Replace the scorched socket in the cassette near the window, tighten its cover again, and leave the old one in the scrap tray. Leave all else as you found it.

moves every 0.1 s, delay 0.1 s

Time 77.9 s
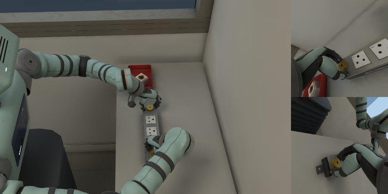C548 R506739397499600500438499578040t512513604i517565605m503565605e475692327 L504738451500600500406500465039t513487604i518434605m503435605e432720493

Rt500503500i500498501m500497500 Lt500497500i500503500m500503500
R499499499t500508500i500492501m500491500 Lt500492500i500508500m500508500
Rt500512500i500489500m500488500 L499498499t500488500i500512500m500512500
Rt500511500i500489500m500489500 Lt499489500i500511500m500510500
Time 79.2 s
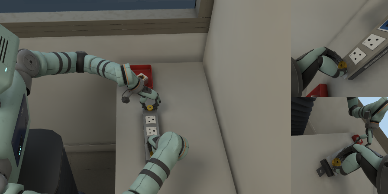C548 R507739397500600499469501595019t510523604i518556605m503554604e474693319 L504739451500600500400500500020t514477604i518443605m503445605e429718497

R499498499500544500500t506510498 L499498499500544499500t500489497
R498498499501544500500 L499498499500544499500
R497499499501543500500t509510498 L499498499500543500500e508496498
R497498499501543500500 L499498499500544500500
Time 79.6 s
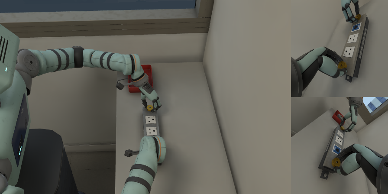C548 R507739397500600499534501594018t507523604i518555605m503553604e473687308 L504738451500600500421500561020t514477604i518444605m503445605e425715502

R498498499500544500500t510510498 L499498499500544500500
R499499500500544500500 L499498499500544500500
R499498500500545499500 L499498499500544500500
R499498499499545499500 L499498499500544500500e530489480
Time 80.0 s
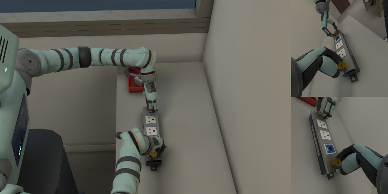C548 R506739397499600500584501554020t511522604i518555605m503555604e474684310 L504739451500600500476500597020t513477604i518444605m503445605e433712498

R499498500499544500500 L499498499500543500500
R500499499499544499500 L499498499501543500500
R500498498499544499500 L499498498501543500500
R499498499500541500500 L499497498501540500500
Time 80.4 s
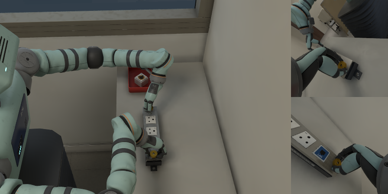C548 R507739397500600500600500490020t514522605i518555605m503555604e476682323 L504739451500600500541500591020t514477604i518444605m503445605e445706490

R499498499500526499500 L498497499501525499500
L498497499501509499500
Rt501512497i499495499m500496499 Lt497490498i499509498m501503499
hold
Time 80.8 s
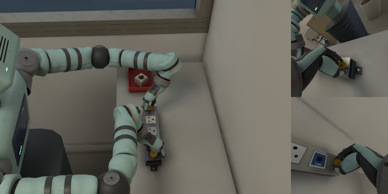C548 R507739397500600500592500460019t516522604i518554605m503555605e476679333 L504738451500600500567500574020t515477604i518443605m503445605e452701485

Rt500508498i499496499m500497499 Lt498492498i500507498
Rt500503499i500498499m500499499 Lt500497499i500502499m500501499
R499497498t500499500i500500499m500501500 L498497499t501500500i500499500m500499500
Rt500499500i500501500 L498496499t501501500i500499500
R498496498t500498500i500502500m500502500 Lt500502500i500498500m500498500
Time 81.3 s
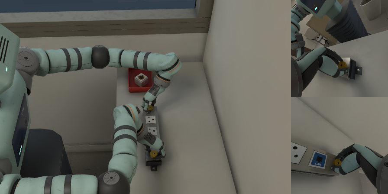C548 R507739397500600500592500460021t516521604i518555605m503555605e476678334 L504738451500600500566499575021t515478604i518442605m503445605e452701485

Rt500498500i500502500m500503500 L498496499t500502500i500497500m500498500
R499497499500498500500t500495500i500506500m500506500 L499496499500496500500t499505500i500495500m500494500
R499498499500489500500t498496500i499507500m500506500 L499498499500479500500m500494500
R499499499500479500500 L499499499500461500500t498504500
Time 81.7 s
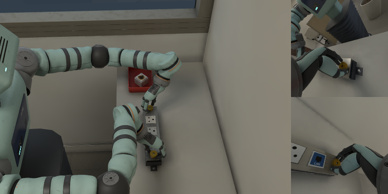C548 R507738397500600500592500461027t516518605i518558605m503559605e476678333 L504737451500600500565499576027t515480604i518439605m503442605e452700485

R499499499500474500500t498499500i500502500 L499499499500452500500e472524520
R499498499500473500500 L499499499499450500500
R499499499501473500500t499500500 L499499499499450500500
R499499499501474500500t499500500m501500501 L499499500500451499500e470515516
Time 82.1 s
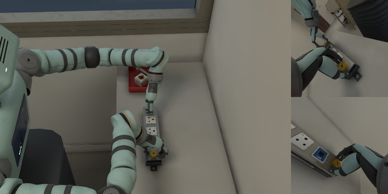C548 R507738397500600499600500491035t514516605i518563605m503563605e476682324 L504738450500600501513499599034t513484605i518437605m503437605e440709494

R499499499500474500500 L499499499500451499500
R499499498500473500500e497502481 L499499499500451500500
R499500498500473500500 L499499499500450500500e485506507
R499500499500473500500 L499499499500450499500
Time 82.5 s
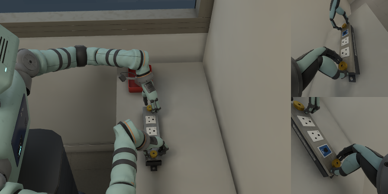C548 R507738397500600500593500536035t513515605i518563605m504563606e475684314 L504738451499600501434499575035t513484604i518437605m503437605e428713502

R499499499500474501500 L499499499500451499500e500506496
R499499499501474501500 L499499499500451499500
R500499499501473500500 L500499499500450500500
R500499499500475500500 L500499499500453500500
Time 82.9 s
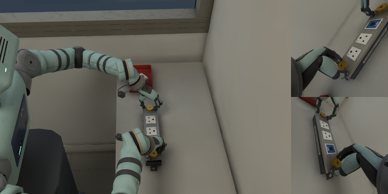C548 R506738397500600499575501566035t513515605i518563605m504563606e473685308 L503738451500600500402500519035t513484604i518437605m503437605e427715501

R500499498500485500500 L500498500501471499500
R499499499 L500498500501490499500
R498498500500499499500
hold
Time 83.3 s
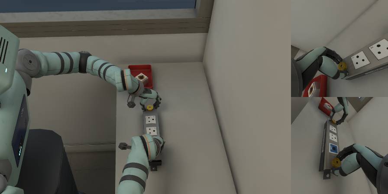C548 R507739397500600500553500585035t513515605i518563605m504563606e473685307 L504738450501600500406501465035t513484604i518437605m503437605e433717495

R499499499500500500500 L499498500500500501500
R499499499 L499499499
hold
hold
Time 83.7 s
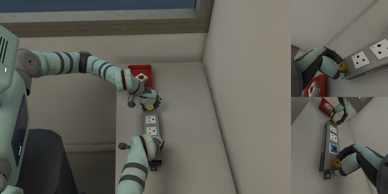C548 R507739397500600500553500585035t513515605i518563605m504563606e473685307 L504738451500600500406500465035t513484604i518437605m503437605e433717495

hold
Rt500506500i500495500m500494500 Lt499493500i500506500m500505500
Rt500511500i500489500m500489500 Lt499489500i500511500m500511500
Rt500504500i500498500m500498500 Lt500496500i500502500m500501500
Rt500508498i499496499m500498499 Lt501493498i500504499m501501499
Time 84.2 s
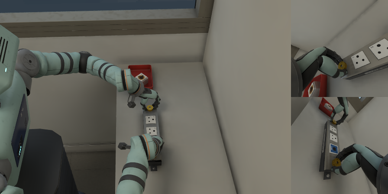C548 R507739397500600500553500585023t513521605i518557605m504556606e473685307 L504738450500600500406500465023t512479605i518443606m503443605e433717495

Rt501511497i499495498m500499498 Lt501489497i500505498m501500499
Rt501512496 Lt501488497i500506498
R499498500500505500500t501512497i500493498m500497499 L499498500500510500500t501488497i500506498m500503499
R499498500500515500500 L499498500500527500500i500506499m500503500
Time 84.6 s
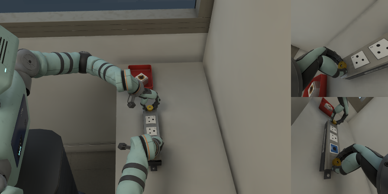C548 R507739396500600500554500584021t513523604i518557605m504556604e473685307 L504738450500600500405500467021t513477604i518443605m504443604e433717495

R499498501500521500500 L499498500500539500500e483496515
R500499501500523500500 L500498500500544500500t499489497i499507498m500502500
R500499500500524500500i499494499 L500498500500544500500i499508498m500503499
R500498499500524499500 L500498500499544500500t496490497e496496505
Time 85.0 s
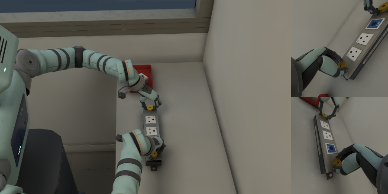C548 R506739397500600500577500564020t510523604i518556605m504555604e473685309 L503738450499600501403499524020t516476604i518444605m503443605e427715501

R500498500500523499500t506511498 L500498501499544500500
R499498501500523500500 L500498501499544499500
R499499501499523500500 L501498502500544499500t492490497i500505498e516497492
R499499501499524500500t508511497i499493498 L501498502500544500500
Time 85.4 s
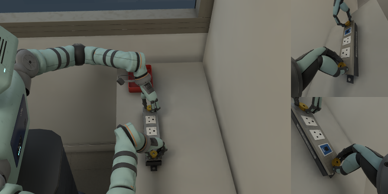C548 R507739396500600500594500533019t509523604i518556605m504554604e474684314 L503738450500600500438500578017t519475604i517445605m503444604e427712502

R499499501500524500500 L501498501500545500500t489492497
R499499502500523500500 L502498501500545500500
R499499502500523500500t510510498 L502498501499544500500
R499499502500524500500e502491524 L502498500500544500500
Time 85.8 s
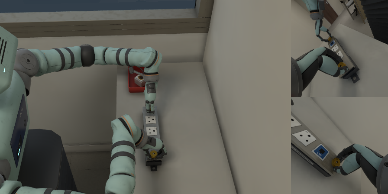C548 R506739396500600500600500498019t507524604i518556605m504554604e476683321 L503738450500600501500499600017t519474603i518445604m503444604e437709497

R500499501499524501500 L503498499500545500500
R500499500499524501500 L501498498500545500500
R500499499500518500500 L501497498500535500500
R499498498500509499500i499495499 L500497498501517500500
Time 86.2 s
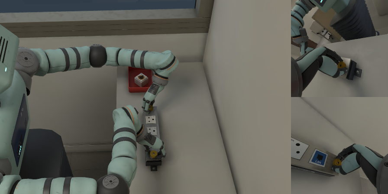C548 R507739397500600500593500464021t513522605i518555605m504555604e476679331 L504739451500600499560500580020t515476604i517443604m503443605e450702488

R499498498
hold
hold
Rt503506498i500497499 L500497497t497495499i500504499m501502499
Rt500499500i500499500m500499500 Lt501500500i500499500m500501500
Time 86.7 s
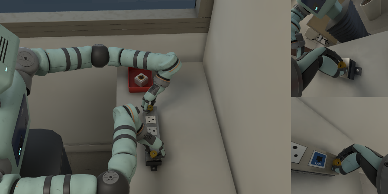C548 R506739397501600500592499460021t513522605i517556605m504556604e476678333 L504738451500600500566500575020t515476604i518443605m503443605e452700485

R500497498i500501500m500501500 L499496497t500501500m500499500
R499495499t500499500i500502500m500502500 L499494498t499501500i500498500m500498500
R498486498t501499500i500503500m500504500 L498486499t498501500i500498500m500497500
R497478496502497500500t501498500i500503500m500504500 L497479500499499499500t499502500i500497500m500496500
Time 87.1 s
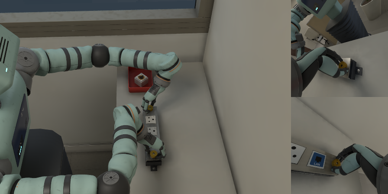C548 R507738397501600500592499460025t513519605i517557605m504556604e476678333 L504738451500600500566500575024t516478604i518441605m503443605e452699485

R495475488508489499500t500492499i500508500m500509500 L495479503496489497500t499509500i500491500m500491500
R493475481514480497500t500487500i500513501m500514501 L493483506493478496500t498515500i500486500m500486500e479512520
R491475477516476495500t500484500i500518500m500518501 L492485508491474495500t498519501i500482501m500483501e473518522
R491476475517475495500t500485500i500516500m500516500 L492485508491473494500t499517500i500486500m500485500
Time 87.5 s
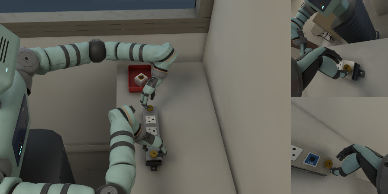C548 R505728393502599511597501476039t513513604i518565605m504565605e476675319 L503730452504600495553502585039t514485604i518433605m503434605e447699492

R492477476517475496500 L492486509491473494500i500492500m500491500
R492477476517475496500 L492486509490473494500
R492478476517475496500 L492486509490474494500
R493479478516476496500 L492487508491474495500
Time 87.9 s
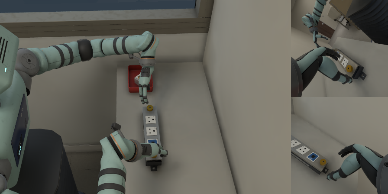C548 R502718383500593536599495513069t513499605i518580606m504581605e466679290 L500724456518597486514512598069t513501604i518419605m503420605e432706503

R496485486510485497500 L492487508491473495500e467518509
R499494495504495499500 L491486508491473494500
L492487509490474494500
L492487509490474494500
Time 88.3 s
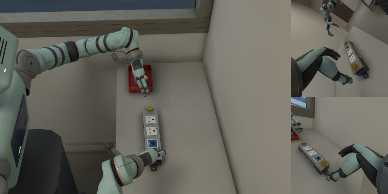C548 R500712378494587549593487533070t513498604i518580605m504581605e457680277 L497718460533593483476526594070t513502604i518419605m503419605e416713508

L492487507491473494500e471516499
L492487506492475495500e476516496
L495491503495485496500e487510497
Le497504499
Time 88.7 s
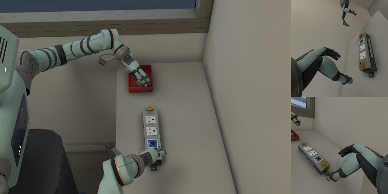C548 R500712378494587549593487533070t513498604i518580605m504581605e457680277 L494713464547587486445541573070t513502604i518419605m503419605e403720508

hold
L499499500
R499498499
hold
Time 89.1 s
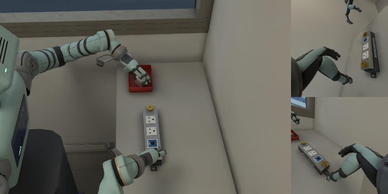C548 R500712378494587549593488533070t513498604i518580605m504581605e457680278 L494712464549586487443543570070t513502604i518419605m503419605e402720508

hold
hold
hold
hold
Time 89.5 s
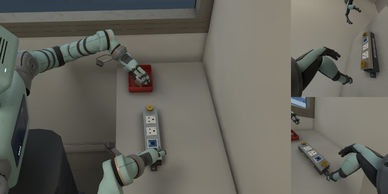C548 R500712378494587549593488533070t513498604i518580605m504581605e457680277 L494712464549586487443543570070t513502604i518419605m503419605e402720508

hold
hold
hold
hold
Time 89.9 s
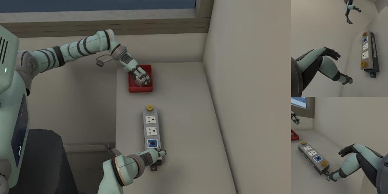C548 R500712378494587549593488533070t513498604i518580605m504581605e457680277 L494712464548586487443543570070t513502604i518419605m503419605e402720508

hold
hold
hold
hold
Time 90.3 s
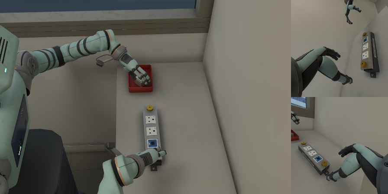C548 R500712378494587549593488533070t513498604i518580605m504581605e457680277 L494712464548586487443543570070t513502604i518419605m503419605e402720508

done
